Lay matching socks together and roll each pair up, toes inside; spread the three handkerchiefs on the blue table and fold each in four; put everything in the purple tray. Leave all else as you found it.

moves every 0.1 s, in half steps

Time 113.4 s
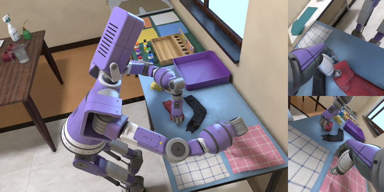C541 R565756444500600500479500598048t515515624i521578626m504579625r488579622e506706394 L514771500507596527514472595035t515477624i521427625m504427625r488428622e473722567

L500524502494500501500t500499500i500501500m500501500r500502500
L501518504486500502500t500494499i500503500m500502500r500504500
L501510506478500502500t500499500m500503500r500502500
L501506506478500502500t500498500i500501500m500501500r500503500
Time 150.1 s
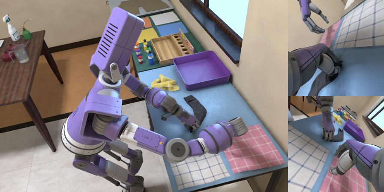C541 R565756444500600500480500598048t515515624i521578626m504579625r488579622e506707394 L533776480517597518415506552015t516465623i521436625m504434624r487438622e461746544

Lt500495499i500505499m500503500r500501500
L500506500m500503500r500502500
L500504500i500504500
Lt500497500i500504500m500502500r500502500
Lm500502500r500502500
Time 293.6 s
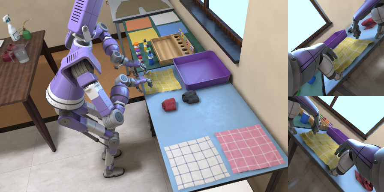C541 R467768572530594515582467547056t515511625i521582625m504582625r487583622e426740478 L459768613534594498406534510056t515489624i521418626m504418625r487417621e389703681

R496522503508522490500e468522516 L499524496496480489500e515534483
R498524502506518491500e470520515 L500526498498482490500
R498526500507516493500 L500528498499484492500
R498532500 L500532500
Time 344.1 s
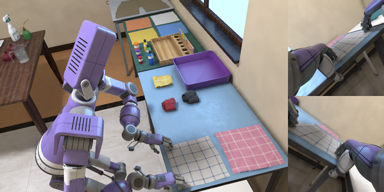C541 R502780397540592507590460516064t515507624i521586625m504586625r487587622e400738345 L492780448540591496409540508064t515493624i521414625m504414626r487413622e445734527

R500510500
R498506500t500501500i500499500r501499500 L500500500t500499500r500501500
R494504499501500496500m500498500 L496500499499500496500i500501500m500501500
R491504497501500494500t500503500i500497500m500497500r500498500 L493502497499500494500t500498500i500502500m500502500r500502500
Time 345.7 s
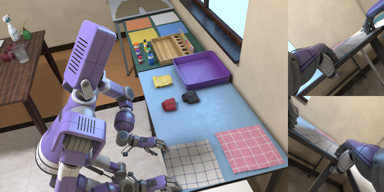C541 R495781395554583509582445514046t515519624i521579625m504580625r488577622e383740356 L486781446555583495417555508045t515482624i521423625m504422625r488422622e439739525

R489504496501500494500t501510498i500492499m500496499r500496500 L489502496499500494500t500501500i500500501m499500500r500503500
R489502498501500494500t500500499i500496500m500495500r500499500 L491502497499500492500t500495500i500503500m500503500r500506500
R494502499501500496500t500506499i500496500m500498500r500499500 L494502499t500503501i500501500r500501500
Rt499494501i500499500m500498501r500502500
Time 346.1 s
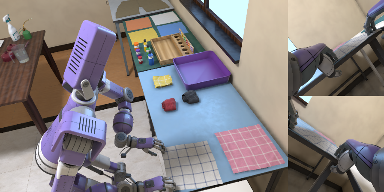C541 R493781395558581510580441514040t515522624i521577625m504577625r488575622e378740361 L484781445559581494420559507039t515479624i521425626m504424625r488427622e438741524

Ri500498500m500497500 Lt500503500
hold
Rt500498500m500496500
Ri500498500
hold
Ri500498500m501496500 L500498500t500503500i500497500m500498500r500497500
L500492500501500504500r500496500
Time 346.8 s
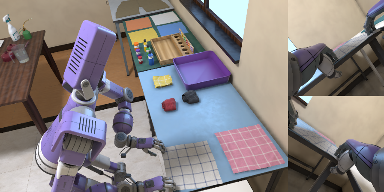C541 R493781395559580510579441514043t515518624i521576626m504577626r488576622e378740361 L484781445559581494420559507042t515482624i521425626m504424625r488425622e438741524

Rm501495499 L502488502501500508500r500497500
L511488502502500510500t500502500i500498500m500498500r500498500
Ri499498499m500495499 L516494501502500510500t500502500i500498500m500498500r500498500
L520496500502500510500t500502500i500498500m500498500
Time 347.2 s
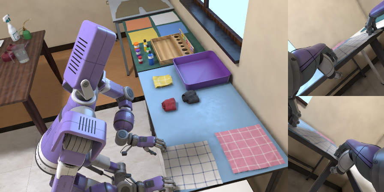C541 R493781395559580510579440514042t515518624i521575625m505576625r488576622e378740361 L486779446554584495416554508049t515485624i521421626m504421625r488421622e439739525

L519498503502500510500
Ri500499500 L513504502m500499500
Rm500495499 L506508501
L504510499
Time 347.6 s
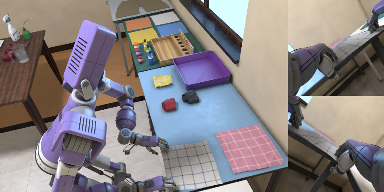C541 R493781395559580510579440514041t515518624i520574625m504576625r488576622e378740361 L488779446550587496414550508051t515486624i521420625m504420625r488420622e441738525

L502510500
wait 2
Ri501500500m499495499
Ri501500501
hold
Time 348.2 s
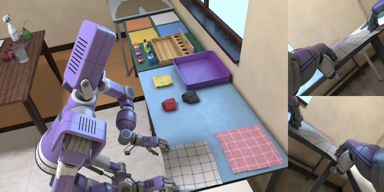C541 R493781395559580510579440514041t515518624i521574625m504575625r488576622e378740361 L488781446550586496414550508052t515486624i521420625m504419625r488420622e440739525

Ri500500501m500495500 L500504500
L500506500
Lm500501500
Lt500499500m500501500r500501500
Ri500500499m501495499 L498504500500500500500i500501500m500503500r500500499
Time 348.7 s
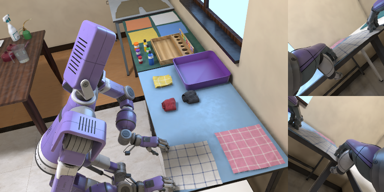C541 R493780395559580510579440514041t515518624i521575626m503575626r488576622e378740361 L488781446550586496414551508052t515486624i521419625m504419625r488420622e440739525

L496504499500500498500i500502500r500501500
L494504499500500498500t500496500m500501500r500504500
L493504497499500496500t500499500m500502500r500501500
L491504497499500496500t500497500m500501500r500503500
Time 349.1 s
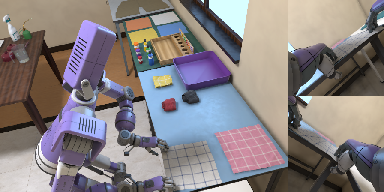C541 R493780395559580510579440514041t515518624i521575625m504575625r488576622e378740361 L487781446553585496415553508050t515484624i521420626m504418625r488423622e439739525

L491504497499500496500t501492499i500505499m500503499r500502500
Rm500496499 L491504497499500496500t500499500i500504500m500505500r500501500
L493504497499500496500t500495500m500502500r500502500
L493504497499500496500t499503500i500502500m500501500r500499500
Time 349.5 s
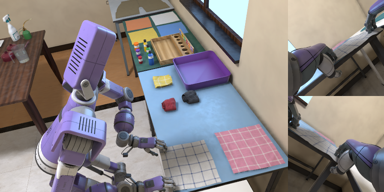C541 R493781395559580510579440514041t515518624i521575625m504575625r488576622e378740361 L486781445556583495417556507045t515480624i521421625m504420625r488424622e438740524

L491504497t500501500i500501500r500501500
L491504497499500496500t500496500i500504500m500502500r500502500
L494502499t500501500i500502500r500501500
L496502499500500498500i500504500m500505500
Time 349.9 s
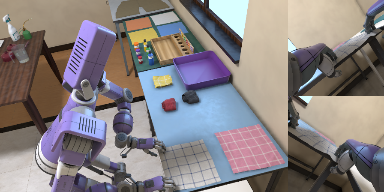C541 R493781395559580510579440514041t515518624i521575625m504575625r488576622e378740361 L485781445558581495419558507042t515478624i521421626m504420625r488426622e437741524

Lt500497500m500502500r500501500
Lt500502500i500503500m500502500r500499500
Lt500498500m500501500r500502500
Rt500502500i500498500m500498500r500497500 Li500503500m500503500
R502504500500500500500t501503500i500499500m500499500r500494500 L502502500500500500500i500506500m500505500
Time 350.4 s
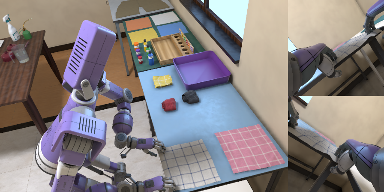C541 R493781395559580510579440514041t515519624i521575625m504575625r488575622e378740361 L484781445559581495419559507042t515479624i521422626m504421625r488427622e437741523

R504504501t501511498i500495499m500497499 L506500499500500498500t500496500r500504500
R506502501502502498500t500504500i500496500m500501500 L506498499499502496500i500506500m500505500
R508502501t500503500i500496500m500501500r500496500 L506498499499502496500i500507499m500506499r500505500
R506500501t500500501r500497500 L506498501500500500500t500497500i500507500m500505500
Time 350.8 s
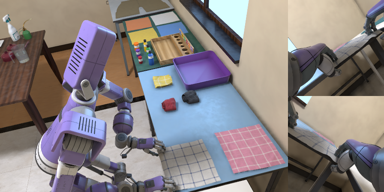C541 R494780395560579510578439513034t515525624i521572625m504575625r488569622e378741363 L486780445561579494421561507033t515476624i521428626m504427625r488431622e437741524

R506498501499500504500t500502500i500496500r500496500 L504496499t500497500i500507500m500505500r500504500
R506498501499500506500t500503500i500496500 L504496499501500504500t500497500i500506500m500505500
R506498501499500506500t500503500i500496500r500496500 L504496499501500506500t500497500i500507499m500505500r500504500
R504498501499500506500t500503500i500496500 L504498499501500506500t500496500m500505500
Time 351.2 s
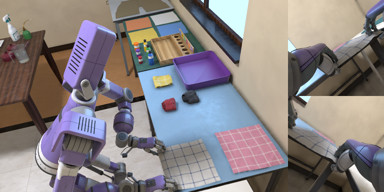C541 R495780395558581510580442513029t515528624i521568625m504576625r488565622e380740360 L486779444558581494419559507024t515472624i521434626m504433625r488436622e437741524

R504496501499500506500t500503500i500496500r500496500 L504498499501500506500t500496500i500506499m500505500r500504500
R506496499499500508500i500496500 L504496499501500508500t500496500m500505500
R506494499498500511500t499503500i500495500r500496500 L504494499502500512500t500496500i500505500m500506500r500504500
R504492501498500513500i500495500 L504494499500500512500t500496500i500504500m500506499
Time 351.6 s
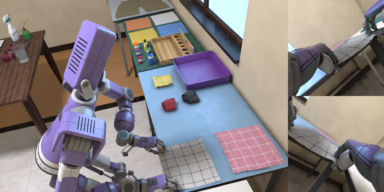C541 R496779395552585509584447514024t515531624i521564625m504576625r488561622e384739354 L487778444553585495416553508014t515467624i521439625m504437626r488440622e439740524

R504492501498500513500t500503500i500495500r500496500 L504494499500500512500t500490497i500506498r500504500
R506490501498500511500i500495500 L502492500502500512500t502479492i500512496m501507497r500504500
R506488501497498509500t500503500i500495500r500497500 L504488499502500510500t503472487i499516493m501509496r500504500
R504488501498498511500i500495500 L506486499500500510500e516490501
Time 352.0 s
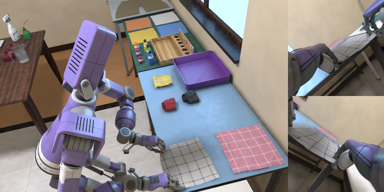C541 R497777395546588508587453515018t515534624i521558626m504576625r488557622e390737348 L487776444547588496412547508000t516455621i521443624m504444623r488444622e440739524

R504488501500500510500t500503501 L506488499500500510500t502481491
R502490502499500508500t500503500 L504490499501500508500i500514494r500501500
R502492500499500504500t500504500 L500492500501500506500t503481491i500515494m500505498r500501500
Rt501511496i499492497m500496499r500503500 L500496500
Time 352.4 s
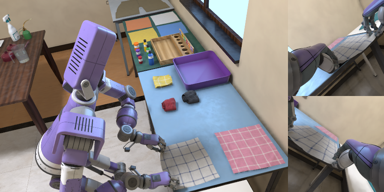C541 R497775395541591507589458515013t515537624i521556626m504576625r488556622e394735344 L488775444541591496409542508000t516455621i521443624m504445623r488446622e442738524

R500500500500500502500t502521491i499486494m500493498 Lt502483492r500501500
Rt503527486i499482492m500490498 Li499515495m500504499r500502500
Lt502485493i499514495
Rt505524488 Lt501486494
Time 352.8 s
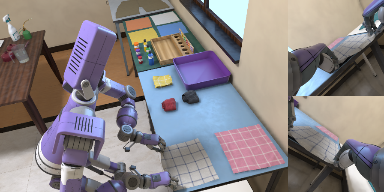C541 R497775396541591507590459515004t511542622i516555625m504566623r488559622e395735343 L488775444542591496409542508000t516455621i521443625m504446624r488447622e443738524

Rt507525488i503481492r500499500 Lt501487495i499513496r500501500
Rt507523489i503481493r500498500 Lt501489496i499511496m500502499
R502494500t505519492i501483494m500501501 L502494502500500502500t501490496r500501500
R504486499498500502500t504509497i495489496r500498500 L504488501501500504500t500491497i499510497
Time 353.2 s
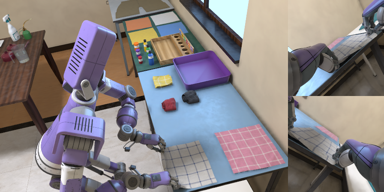C541 R497774396541591508590459515000t513556617i524548624m504567624r488558622e395735343 L488774444541591496409541508000t517455622i522443625m504446624r488448622e443738524

R508476501497500507500t503501501i495494498 L507476503501498506500t500492497m500502500
R513466502498498511500t505499501i497492497r500498500 L511468504502498510500
R516462501498498511500t505500501 L516464507502498512500r500501500
R520462500496498511500e558482471 L519466507502498512500e527480501
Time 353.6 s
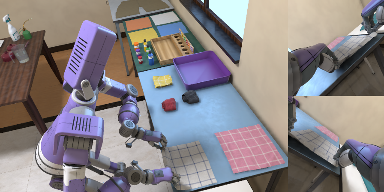C541 R499768397534594506592465516000t510554618i521548625m504567624r488556622e402734339 L490768444535594497407535508000t517456622i522443626m504446624r488449622e445736524

R523462502496498513500t506500501r500499500 L521468506502498512500
R527462503498498513500 L524468508502498512500r500501500
R529462503498498513500i499493497 L526470510502498512500
R533464504496498513500 L530472509502498512500
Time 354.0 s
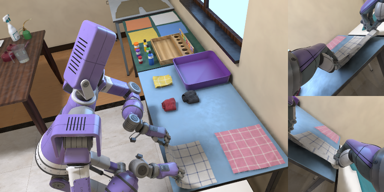C541 R504760398526596505595474518000t510554619i521548625m504567624r488555622e415731336 L494762445527596498404527507000t517456622i522443626m504446624r488450622e450732524

R536470506496498513500t506500501 L532478509502498512500t500492497
R538476506498500511500 L532482509500498514500
R540480505498498513500 L534484510500498514500
R540482505496498513500 L536484510500498514500e524476500
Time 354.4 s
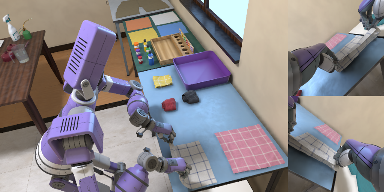C541 R511756399517598503596482520000t510554619i521548625m504567624r488555622e428732338 L501758447518598498402518506000t517456622i522443626m504446624r488450622e455729523

R541486505496498513500r500499500 L539488511502498514500
R546486506497498515500 L541488511502498514500
R548488508499498514500 L543490511500496514500
R546492508498498513500 L543494511500496514500
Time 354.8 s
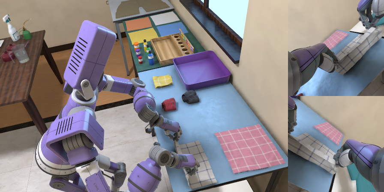C541 R520754401508600502597492522000t510554619i521548625m504567624r488554622e441732343 L508756448508600499400508504000t517456622i522443626m504446624r488450622e459725522

R546494508496498513500 L543496511502498514500
R544498506496498513500 L541500511502498514500
R544504506498498513500 L541504511500498512500
R544508508498498513500 L541510511500498512500e515484495
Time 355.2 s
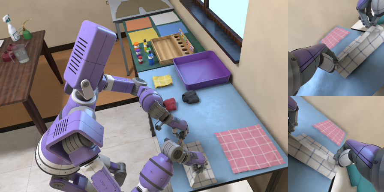C541 R528754403498600500597502523000t510554619i521548625m504567624r488554622e451731349 L516756450499600500400499503000t517456622i522443626m504446624r488450622e462722520

R546512508496498511500 L541512511500498512500
R544516506496498511500 L539514511502498512500
R541518505498498511500 L537518512500498512500
R540520505498500511500 L536518510500498512500
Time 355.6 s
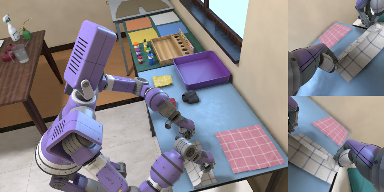C541 R536758405490599497596510524000t510554619i521548625m504567624r488554622e460730356 L524760452490599500401490502000t517456622i522443626m504446625r488450622e465720518

R538522506498500511500 L534520510502498510500
R535522504497500509500 L530520509501498508500
R531526503497498507500m500499500 L526524508501498508500
R531530503497498507500 L526526508499498508500
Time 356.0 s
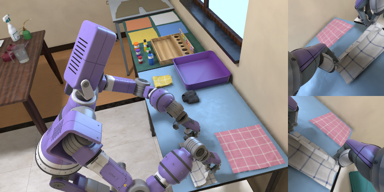C541 R542762406484599496596516525000t510554619i521548625m504567624r488554622e466728362 L529763453484599500401484501000t517456622i522443626m504446625r488450622e467719514

R527534503 L524528508
R525532502499500504500 L522526508501500504500
R518526501499500504500 L516522507501500504500
R512518500 L511514504501498504500
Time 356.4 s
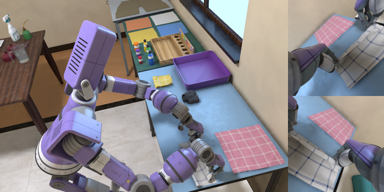C541 R547768407480598495595520525000t510554619i521548625m504567624r488554622e469728367 L533768454480598500402480501000t517456622i522443626m504446625r488450622e468719511

L505508503
hold
R501500496
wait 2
R495496497 L494496503
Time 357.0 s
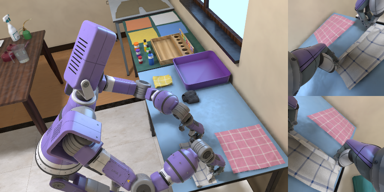C541 R547769407480598495595521525000t510554619i521548625m504567624r488554622e469728368 L533769454480598500402480500000t517456622i522443626m504446625r488450622e468719510

R489490496 L488492502
R481486493 L482488499
R477484494 L477486496
R477488494 L477490498
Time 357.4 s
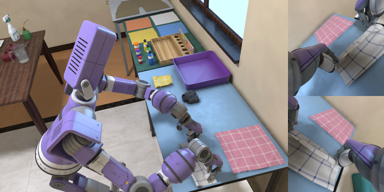C541 R544767407480598494595520525000t510554619i521548625m504567624r488554622e467728365 L530767453480598500402480500000t517456622i522443626m504446625r488450622e468720512

R479496494500500502500 L482496499500500502500
R485510495497500509500 L487510498501500508500
R493520497497500515500 L494522499501500516500
R504526499497500515500 L502528502501500516500e507494484
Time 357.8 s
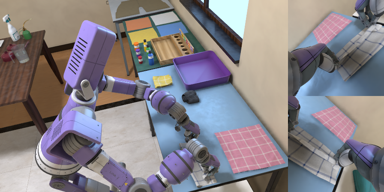C541 R540768406477597493594524525000t510554619i521548625m504567624r488554622e467729365 L527767453477597500403477500000t517456622i522443626m504446625r488450622e468720511

R511524502498500511500 L511526502500500512500
R519520503497500509500 L519522505499500508500
R525518504497500509500i499493497 L525518506499500508500
R525512504 L525510504
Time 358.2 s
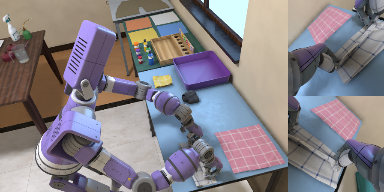C541 R543772407469595492592532524000t510554619i521548625m504567624r488554622e471727370 L529772453468595500405468500000t517456622i522444626m504446625r488450622e470719507

R519506503498500502500 L517510505501500504500m501502499
R510502500 L509504503
hold
hold
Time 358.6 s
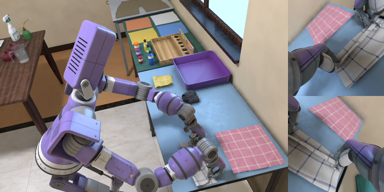C541 R546773407467594491591534524000t511554619i522548625m504567624r488554622e473725373 L532773454466594500406466500000t517456622i522444626m504446625r488450622e470718506

hold
R494496499502500498500 L500496500502500498500
R487490498501500496500 L496492501501500494500
R479482498503500491500 L489482498500498490500
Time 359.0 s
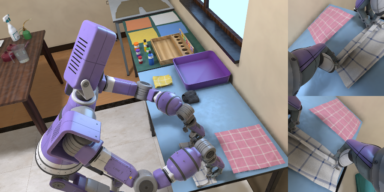C541 R544772407469595491592532524000t510554619i522548625m504567624r488554622e472726371 L532772454469595500405469500000t517456622i522444626m504446625r488450622e470718506

R471474497504502487500 L483476497500498486500
R462472494505502483500 L481470495501498484500
R459470495505500483500 L477470494501496484500
R459470495505500483500 L472470493499496482500
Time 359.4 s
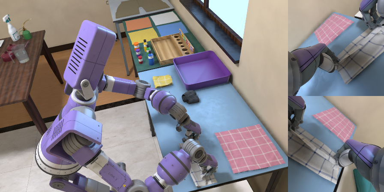C541 R537766406481598495595520525000t510554619i521547624m504567624r488554622e464730363 L528766452480598500402480497000t517456622i522444626m505446624r488450622e468719511

R460470495505500483500e459506454 L468470493499498482500
R460470493505500483500 L464468494501500482500
R460468493505500483500 L460468493501500482500
R458476491505500483500 L458476491501500482500e489504520
